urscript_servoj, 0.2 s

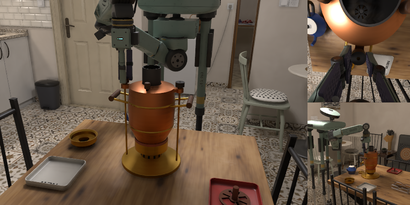R joints 55 119 -77 83 -62 104 117, 735 -68 296, 0 0 -100, 99 13 0, 26. Torso joints 598. Base. Camera 1523 216 522, -91 -22 -35, -23 97 1
servoj([0.9634, 2.0701, -1.3491, 1.4455, -1.0890, 1.8234, 2.0409])
rq_move(200)
set_torso([0.598])
set_base([0.000, 0.000, 0.0000])

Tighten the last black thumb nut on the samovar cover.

servoj([0.9664, 2.0758, -1.3543, 1.4494, -1.0822, 1.8182, 2.5561])
rq_move(217)
set_torso([0.599])
set_base([0.000, 0.000, 0.0002])
